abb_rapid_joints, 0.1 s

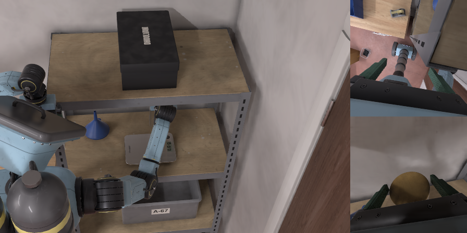R joints 35 20 20 84 -151 62 -22, 640 -479 1213, 91 -3 -42, -3 -100 0, 110. L joints 112 5 -66 96 -64 111 -79, 291 -30 1437, 0 0 -100, 0 -100 0, 110. Torso joints 494. Camera -775 -280 2558, 69 -13 -72, -13 -99 6
T_ROB_R: MoveAbsJ [34.6,20.1,19.9,84.2,-151.1,62.3,-22.1], vmax, fine, tool0;
T_ROB_R: g_MoveTo 110.0;
T_ROB_L: MoveAbsJ [111.8,5.4,-65.9,96.5,-63.6,111.5,-79.1], vmax, fine, tool0;
T_ROB_L: g_MoveTo 110.0;
Set_torso [494.2];

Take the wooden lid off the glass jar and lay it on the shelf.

T_ROB_R: MoveAbsJ [34.9,20.1,19.8,83.8,-151.2,62.1,-22.1], vmax, fine, tool0;
T_ROB_L: MoveAbsJ [111.8,5.3,-65.9,96.5,-63.6,111.5,-79.0], vmax, fine, tool0;
